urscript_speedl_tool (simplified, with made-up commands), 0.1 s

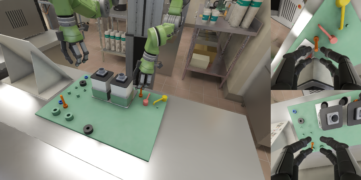R -247 298 548, 0 100 0, 85 0 -52, 22, tips 19 -19 147, 18 19 147, -18 19 147, -18 -19 147. L 35 435 560, -25 97 -8, 32 0 -95, 22, tips 18 19 146, 18 -19 147, -18 -19 146, -18 19 146. Base. Camera 1353, 3 64 77, 100 -4 0

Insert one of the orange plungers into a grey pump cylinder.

right: speedl(in_tool([0.000, 0.000, 0.000, 0.00, 0.00, 0.00]), a=5)
right: rq_move(211)
right: set_thumb([0.000, 0.000, 0.000])
right: set_index([0.000, 0.000, 0.000])
right: set_middle([0.000, 0.000, 0.000])
right: set_ring([0.000, 0.000, 0.000])
left: speedl(in_tool([0.006, 0.001, 0.017, 0.00, 0.00, 0.00]), a=5)
left: rq_move(220)
left: set_thumb([0.000, -0.020, 0.000])
left: set_index([0.000, 0.024, 0.000])
left: set_middle([0.000, 0.028, 0.003])
left: set_ring([0.000, -0.021, 0.000])
set_base([0.000, 0.000, 0.00])
